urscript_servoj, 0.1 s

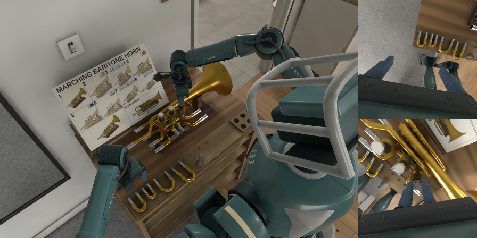R joints 112 8 -126 68 -56 71 166, 547 -53 210, 0 0 -100, 88 -48 0, 21. L joints 130 77 -123 125 -80 90 -135, 349 329 247, 1 0 -100, 0 -100 0, 110. Torso joints 355. Base. Camera -20 396 1037, 48 -37 -80, -64 -77 -3
servoj([1.9506, 0.1324, -2.1918, 1.1875, -0.9779, 1.2414, 2.9036]) # right
rq_move(205) # right
servoj([2.2740, 1.3491, -2.1482, 2.1773, -1.3916, 1.5730, -2.3560]) # left
rq_move(0) # left
set_torso([0.355])
set_base([0.000, 0.000, 0.0000])

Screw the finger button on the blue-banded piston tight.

servoj([1.9493, 0.1293, -2.1937, 1.1806, -0.9821, 1.2480, 2.8930]) # right
rq_move(182) # right
set_base([0.000, 0.000, -0.0001])
